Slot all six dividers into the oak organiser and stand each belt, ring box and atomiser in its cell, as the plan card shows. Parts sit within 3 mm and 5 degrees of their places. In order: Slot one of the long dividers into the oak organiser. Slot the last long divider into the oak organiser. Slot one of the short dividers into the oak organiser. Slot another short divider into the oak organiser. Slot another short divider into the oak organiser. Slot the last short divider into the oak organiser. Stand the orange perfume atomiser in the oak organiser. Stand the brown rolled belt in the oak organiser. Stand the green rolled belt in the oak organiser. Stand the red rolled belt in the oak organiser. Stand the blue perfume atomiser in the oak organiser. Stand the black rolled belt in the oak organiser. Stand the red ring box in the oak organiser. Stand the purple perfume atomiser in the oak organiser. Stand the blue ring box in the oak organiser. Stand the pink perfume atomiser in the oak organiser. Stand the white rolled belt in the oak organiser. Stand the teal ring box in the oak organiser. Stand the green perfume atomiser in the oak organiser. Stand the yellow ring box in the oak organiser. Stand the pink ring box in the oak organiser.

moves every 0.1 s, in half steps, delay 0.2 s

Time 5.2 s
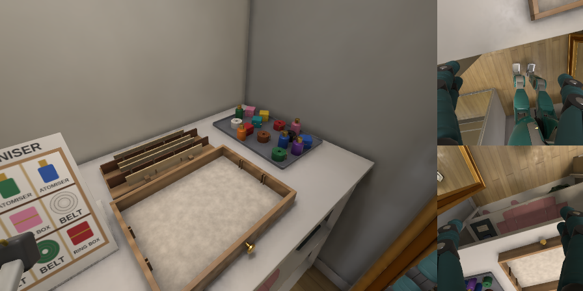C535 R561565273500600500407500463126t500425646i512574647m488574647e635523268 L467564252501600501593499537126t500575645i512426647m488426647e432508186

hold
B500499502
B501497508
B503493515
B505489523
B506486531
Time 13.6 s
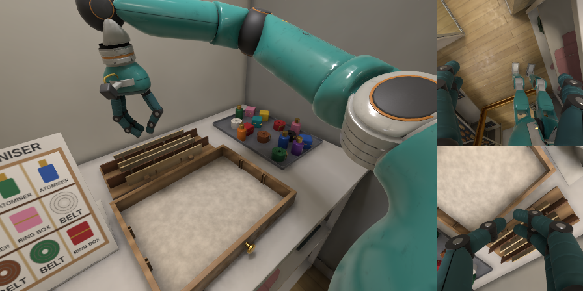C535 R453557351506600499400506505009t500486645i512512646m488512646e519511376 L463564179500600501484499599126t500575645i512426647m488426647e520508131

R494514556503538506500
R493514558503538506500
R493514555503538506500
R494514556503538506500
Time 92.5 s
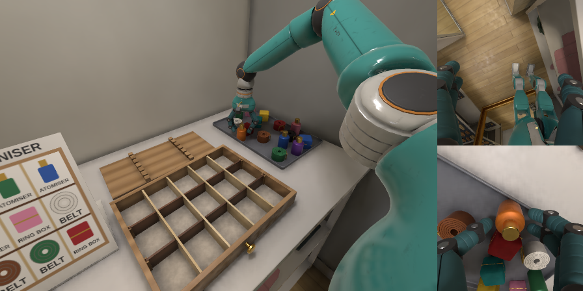C535 R519604428498600501406498533044t500469645i512530646m488530647e563505382 L463563179499600501484499599126t500575645i512426647m488426647e521507131

Rt500504500i500495500m500495500
Rt500504500m500495500
Rt500500501i500501500m500499500
Rt500504499i500497499m500497499
Rt500508497i500494498m500494498
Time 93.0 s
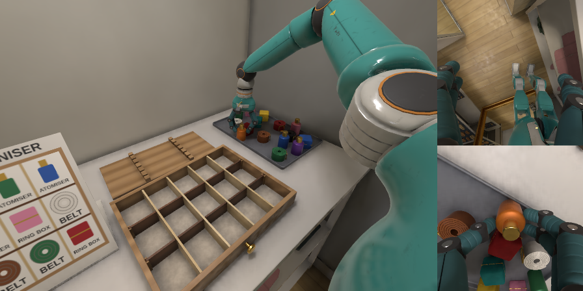C535 R519604428498600501406498533035t500472646i512525647m488524647e563504382 L463563179499600501484499599126t500575645i512426647m488426647e521507131

Rt500511496i500492498m500492497
hold
Rt500510497i500492498m500491497
Rm500491498
hold
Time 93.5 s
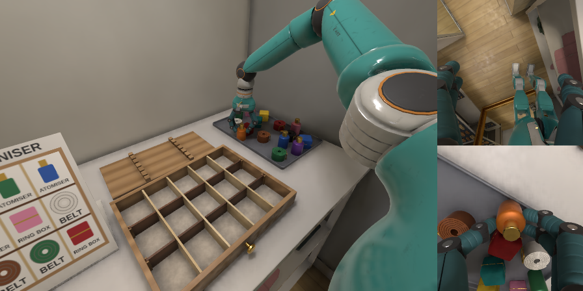C535 R519604428498600501406498533032t500474645i512524646m488524646e563504382 L463563179499600501484499599126t500575645i512426647m488426647e521507131

hold
R499476499
R493450493
R478436479
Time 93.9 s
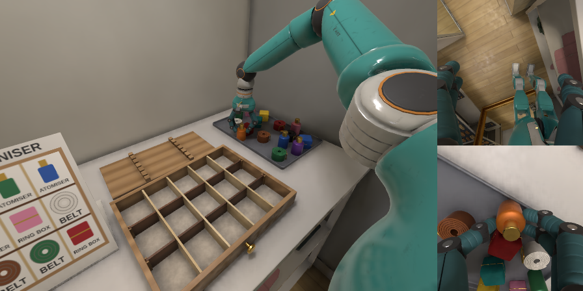C535 R519604428498600501406498533032t500474645i512524646m488523646e563505382 L463563179499600501484499599126t500575645i512426647m488426647e521507131

R459434467
R437452454
R418474445e477500505
R407492442e460510509
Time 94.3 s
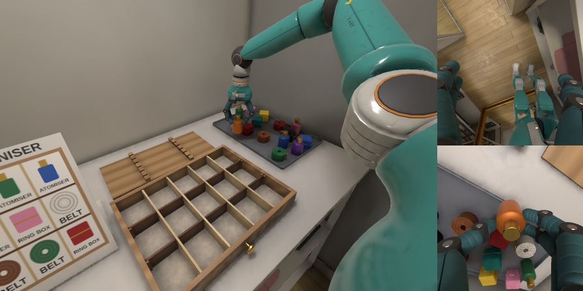C535 R513591423498600501406498533032t500474645i512524646m488523646e568501380 L463563179499600501484499599126t500575645i512426647m488426647e521507131

R404498444
R404500441
R407500439
R411500435499500501500
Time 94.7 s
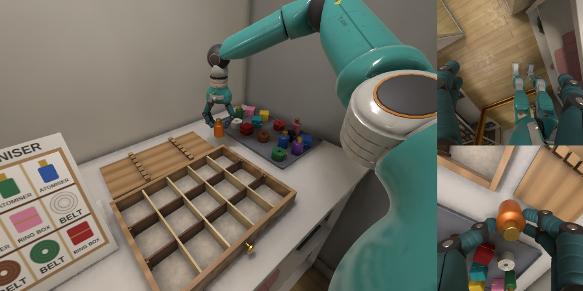C535 R494589410499600501406498533032t500474645i512524646m488523646e560501381 L463564179499600501484499599126t500575645i512426647m488426647e521508131

R414500432
R417498426
R422500420
R431500414
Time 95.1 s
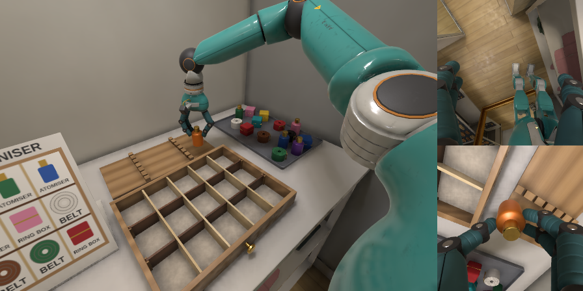C535 R475589396498600501406498533032t500474645i512524646m488523646e547504382 L463563179499600501484499599126t500575645i512426647m488426647e521507131

R438500408
R445498404
R450498403
R454500399
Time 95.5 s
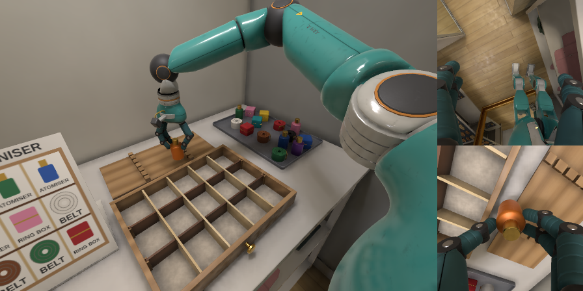C535 R460589377498600501406498533032t500474645i512524646m488523646e535508381 L463563179499600501484499599126t500575645i512426647m488426647e521507131

R457500396e442508480
R460500399e440506476
R460498399e436510471
R460502402e436512468
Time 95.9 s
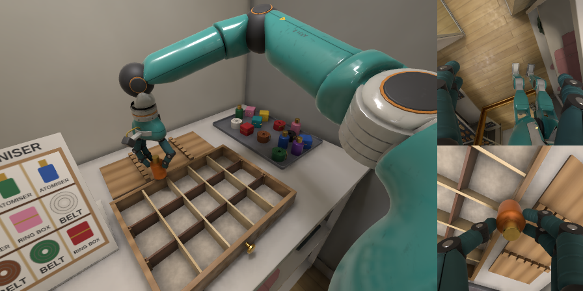C535 R451589355498600501406498533032t500474645i512524646m488523646e523510377 L463563179499600501484499599126t500575645i512426647m488426647e521507131

R459500413e438510464
R468504440
R479510465
R492510485
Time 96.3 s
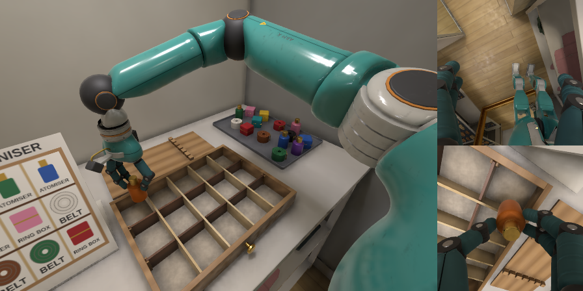C535 R442589335498600501406498533032t500474645i512524646m488523646e509512371 L463563179499600501484499599126t500575645i512426647m488426647e521507131

hold
R500498500
hold
hold
R500500500
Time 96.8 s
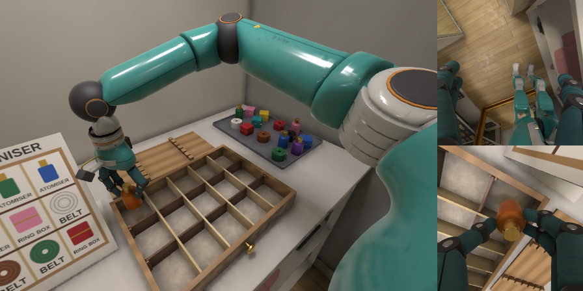C535 R441590332498600501406498533032t500474645i512524646m488523646e505513368 L463563179499600501484499599126t500575645i512426647m488426647e521507131

R500502500
R500504500
R500504500
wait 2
R500502500
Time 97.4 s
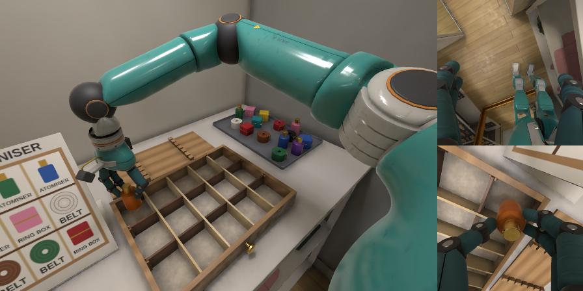C535 R441591332498600501406498533032t500474645i512524646m488523646e505514368 L463563179499600501484499599126t500575645i512426647m488426647e521507131

R500518500
R499538501
R499548501499502499500
R500550500
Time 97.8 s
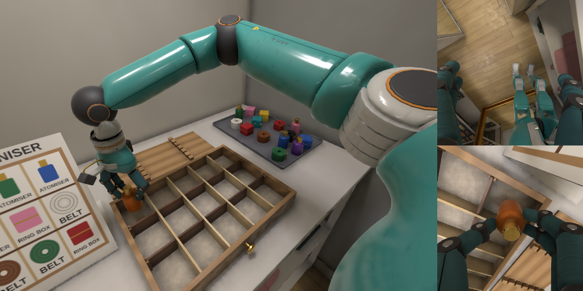C535 R441593332498600501406498533032t500474645i512524646m488523646e505514368 L463563179499600501484499599126t500575645i512426647m488426647e521507131

R499538499500500500500
R500524500t500508498i500494499m500493498
R500510500t500503500i500498500m500498500
Rt500499500i500501500m500501500
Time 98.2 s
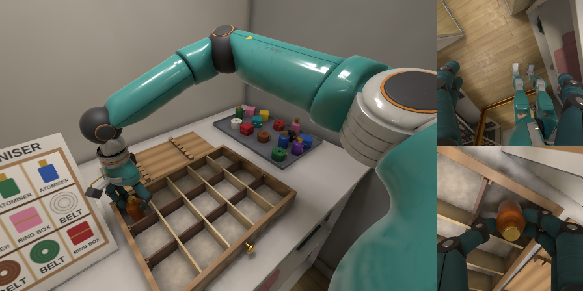C535 R440603332499600500406499534032t500474645i512524646m488523646e503519367 L463563179499600501484499599126t500575645i512426647m488426647e521507131

Rt500498500i500502500m500502500
Rt500497500i500503500m500503500
R501502501
Ri500502500m500502500
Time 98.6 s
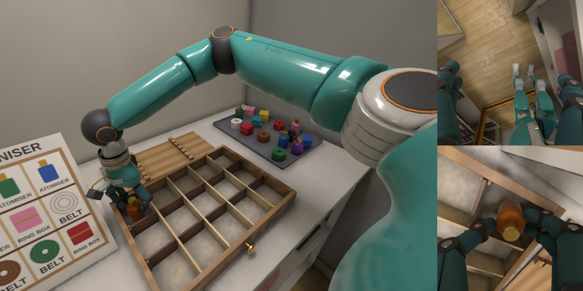C535 R440604332499600500406499534036t500472645i512526646m488525647e503519367 L463563179499600501484499599126t500575645i512426647m488426647e521507131

Rm500503500
Ri500502500
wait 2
R500484500t500499500
R500466500
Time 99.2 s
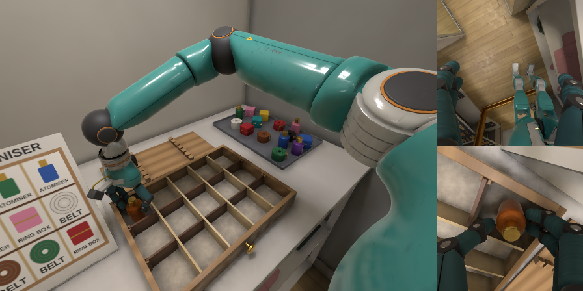C535 R440604332499600500406499534041t500471645i512529646m488529647e503519367 L463563179499600501484499599126t500575645i512426647m488426647e521507131

R499448499
R499442499
R499448499e506476500
R500464500
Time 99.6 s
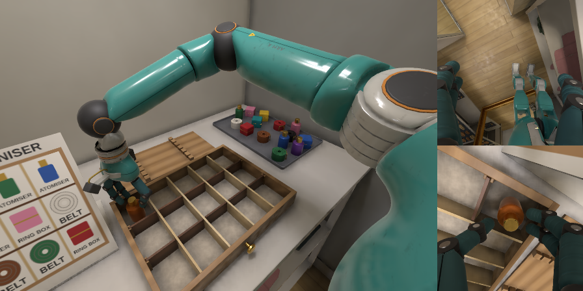C535 R441599332499600500406499534042t500470645i512529646m488529647e504517368 L463563179499600501484499599126t500575645i512426647m488426647e521507131

R501482501
R500492500
hold
hold
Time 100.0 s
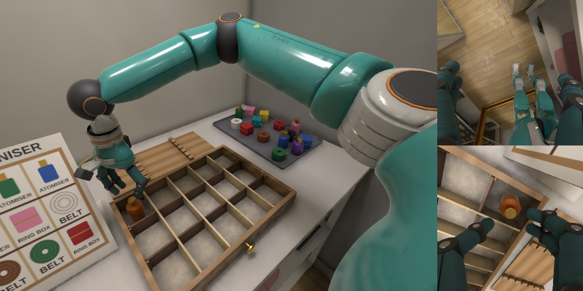C535 R440589332499600501406499534042t500470645i512529646m488529647e505513368 L463563179499600501484499599126t500575645i512426647m488426647e521507131

B500500499
B497501491
B493503475
B488506457
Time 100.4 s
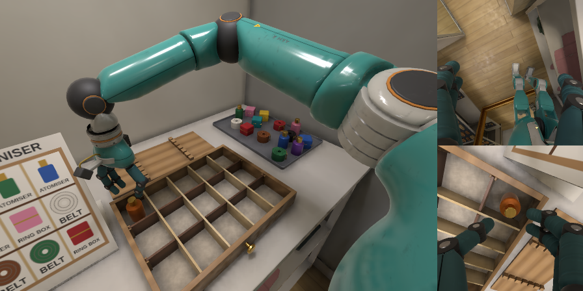C535 R440589332499600500406499534042t500470645i512529646m488529647e505513368 L463563179499600501484499599126t500575645i512426647m488426647e521507131

B484508444
B481509436
B481509434
B483509437
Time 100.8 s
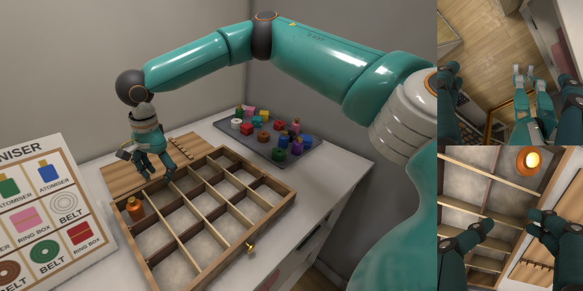C535 R459589347499600501411499546042t500470645i512529646m488529647e524513373 L460563192499600501497499600126t500575645i512426647m488426647e513507136

B485508445
B489506460
B494503477
hold
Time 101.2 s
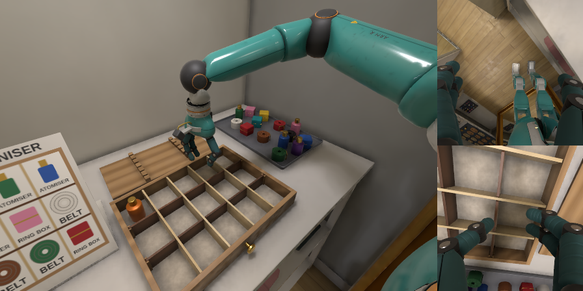C535 R486589362499600501421499561042t500470645i512529646m488529647e556513376 L460563210499600501515499599126t500575645i512426647m488426647e501507145

hold
hold
hold
hold
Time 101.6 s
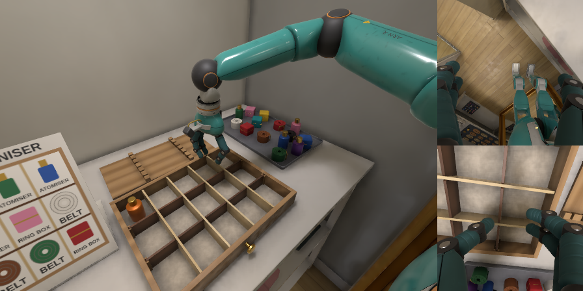C535 R490589364499600501422499563042t500470645i512529646m488529647e563513376 L460564212499600501518499598126t500575645i512426647m488426647e498507148

hold
hold
R514494517502496501500t500496500i500504500m500504500
R531492535501490503500t500491500i500509500m500509500
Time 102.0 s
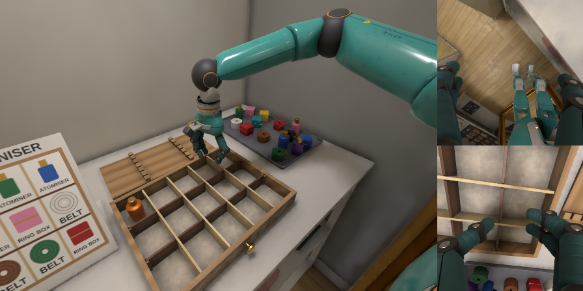C535 R490589364499600501422499563042t500470645i512529646m488529647e563513376 L460563212499600501518499598126t500575645i512426647m488426647e499507148

R548496553501484503500
R559502568502480501500
R567502575502480501500
R567500577502480501500
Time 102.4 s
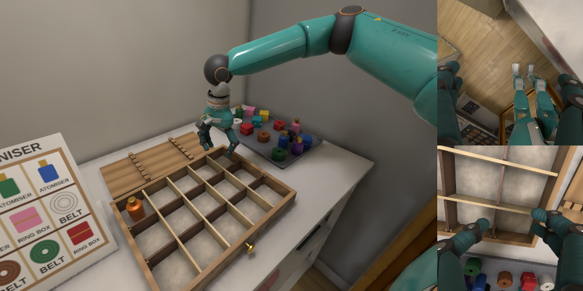C535 R497588373497600502417497556057t500462645i512537646m488537647e570512378 L460563212499600501518499598126t500575645i512426647m488426647e498507148

R569500578501478503500
R569500578501478503500
R567500577502478501500
R567500577502478501500
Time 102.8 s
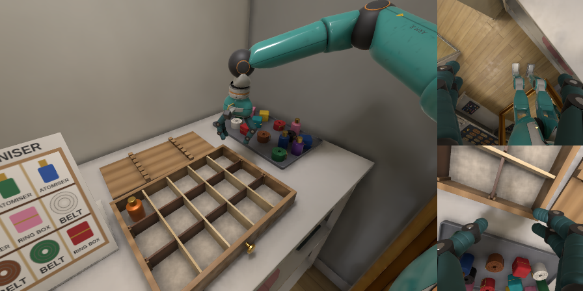C535 R512588390495600502410495542060t500461645i512538646m488538647e585510380 L460563212499600501518499598126t500575645i512426647m488426647e498507148

R567500575502478501500
R567500577502478501500
R567500577501478503500
R567500577501478503500
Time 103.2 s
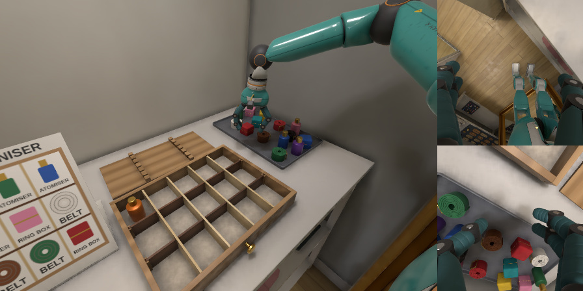C535 R526588406494600502404494527060t500461645i512538646m488538647e596507379 L460563212499600501518499598126t500575645i512426647m488426647e498507148

R560502569501480503500
R551508557500482500500
R535518537500488500500
R516526520
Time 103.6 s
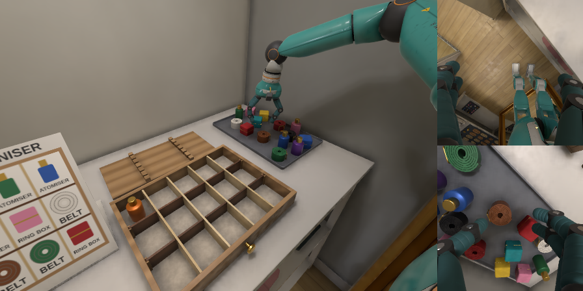C535 R539589422492600500401492512060t500461645i512538646m488538647e601506378 L460563212499600501518499598126t500575645i512426647m488426647e499507148

R505520507
hold
hold
hold
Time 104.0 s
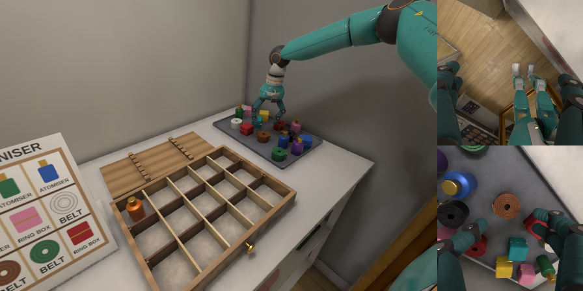C535 R543593426491600500401492508060t500461645i512538646m488538647e599507378 L460563212499600501518499598126t500575645i512426647m488426647e498507148

hold
hold
R497496501
hold
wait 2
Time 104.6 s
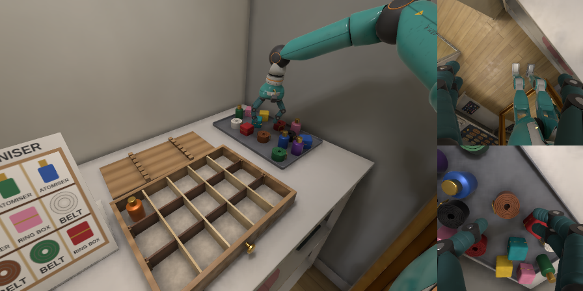C535 R542592426491600500401491508060t500461645i512538646m488538647e600507378 L460563212499600501518499598126t500575645i512426647m488426647e498507148

R501518498500498500500
R502538496
R502552496
R500556500
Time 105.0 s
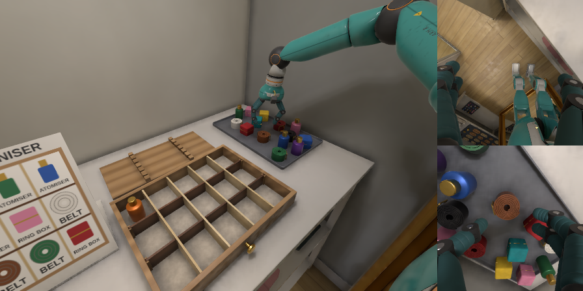C535 R542595426491600500401492507060t500461645i512538646m488538647e599508378 L460563212499600501518499598126t500575645i512426647m488426647e498507148

R500554500
R500542500
R500524500
R500508500
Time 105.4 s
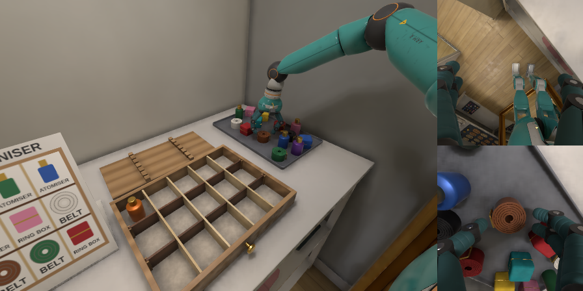C535 R543606425492600500401492507060t500461645i512538646m488538647e595511380 L460563212499600501518499598126t500575645i512426647m488426647e498507148

hold
Rt500504500i500496500m500496500
Rt500505500i500495500m500495500
Rt500505500m500495500
Rt500505500i500495500m500495500
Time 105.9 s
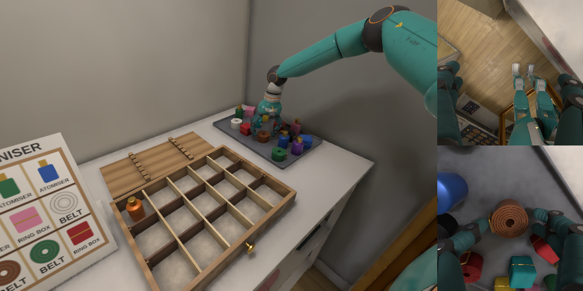C535 R543608425491600500401491507057t500463645i512536646m488536647e594512380 L460563212499600501518499598126t500575645i512426647m488426647e498507148

Rt500501500i500495500m500495500
Ri500500501m500499500
Rt500504499i500498499m500498499
Rt500508499i500496499m500496499
Rt500510498i500494499m500493499
hold
Rt500509498i500493499m500492499
hold
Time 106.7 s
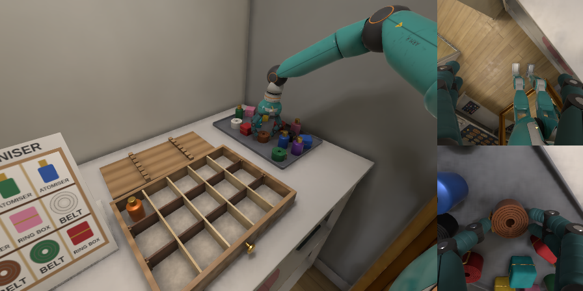C535 R543608425491600500401491507049t500467645i512532646m488533647e594512380 L460563212499600501518499598126t500575645i512426647m488426647e498507148

hold
R499476497
R496450491497502501500
R485434474t500508499i500494499m500494499
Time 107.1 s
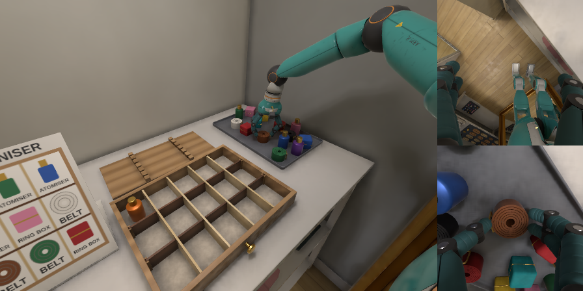C535 R543608425491600500401491507048t500467645i512532647m488532647e594512380 L460563212499600501518499598126t500575645i512426647m488426647e498507148

R472434455500504500500
R453450436500506500500
R437472423500506500500
R429490416500506500500
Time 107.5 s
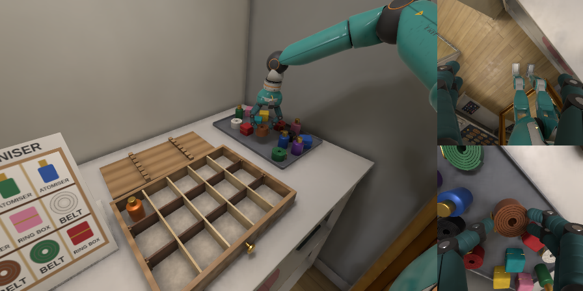C535 R538594418491600500401491510043t500470645i512530646m488530647e600507378 L460563212499600501518499598126t500575645i512426647m488426647e498507148

R428496414498508499500
R430498415498508499500
R429498412499508502500
R437500409499508502500
